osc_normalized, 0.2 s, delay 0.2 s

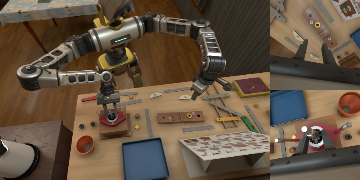R 411 -207 145, 55 -21 -81, -35 -94 0, 35. L 550 203 223, 0 0 -100, 23 -97 0, 39. Base. Camera 770 -216 827, -53 22 -82, 45 89 -4

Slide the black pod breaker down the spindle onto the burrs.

[0.000, 0.000, 0.000, 0.000, -0.004, 0.000, 0.12, 0.000, 0.000, 0.000, 0.000, 0.000, 0.000, 0.30, 0.000, 0.000, 0.000]
